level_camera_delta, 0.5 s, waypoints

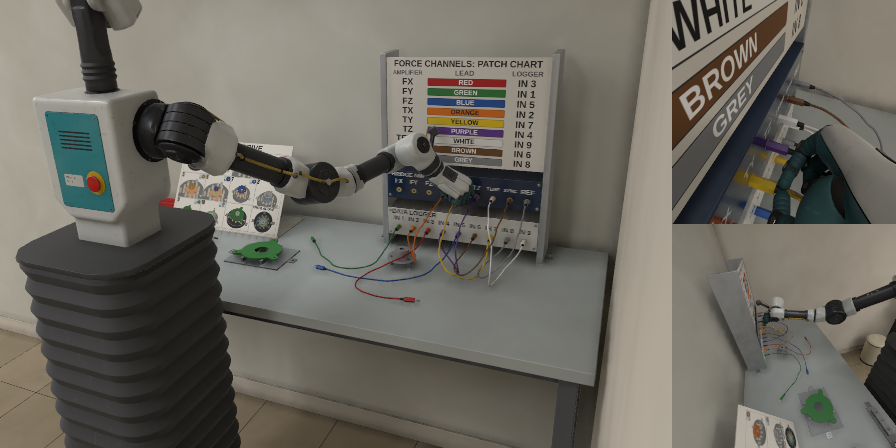R 310 567 1577, 14 87 47, 90 8 -43, 0, tips 18 35 106, 20 51 109, 6 45 63, -10 43 56, -22 42 51. Base. Camera 736, -2 36 93, 100 5 0

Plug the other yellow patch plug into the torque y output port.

R501499501500501500510t499494500i498513499m500498509r500498509l501497509 B500500500
